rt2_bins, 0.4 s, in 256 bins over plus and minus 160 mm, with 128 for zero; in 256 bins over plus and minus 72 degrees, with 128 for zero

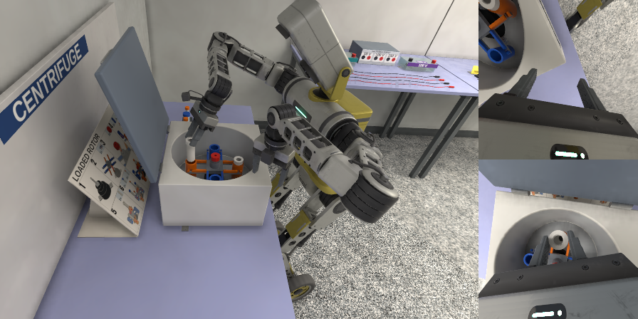R 472 -82 992, 47 5 -88, 11 -99 0, 35. L 289 160 1002, 0 0 -100, -57 82 0, 80. Base. Camera 644 703 1585, -32 -70 -64, -94 34 10

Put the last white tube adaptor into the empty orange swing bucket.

0 128 128 103 128 128 128 187 128 128 128 128 128 128 69 128 128 128
